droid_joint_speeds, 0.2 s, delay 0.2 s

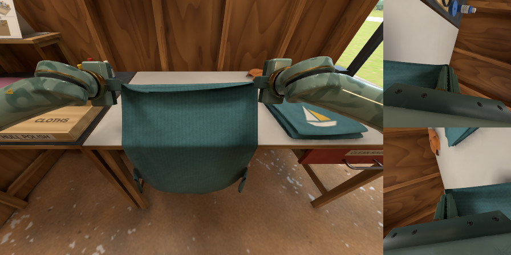R joints 100 51 -72 118 58 -89 4, 671 -222 1001, 91 1 -42, -42 0 -91, 3. L joints 99 56 -71 119 57 -84 1, 667 245 996, 91 -1 -41, 41 1 91, 3. Torso joints 166. Base. Head 0 43. Camera 232 0 1202, 73 0 -68, 0 -100 0

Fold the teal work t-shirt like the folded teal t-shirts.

[0.00, 0.00, 0.00, 0.00, 0.00, 0.00, 0.00, 0.98, 0.00, 0.00, 0.00, 0.00, 0.00, 0.00, 0.00, 0.97, 0.000, 0.039, 0.000, 0.00, 0.00, 0.00]
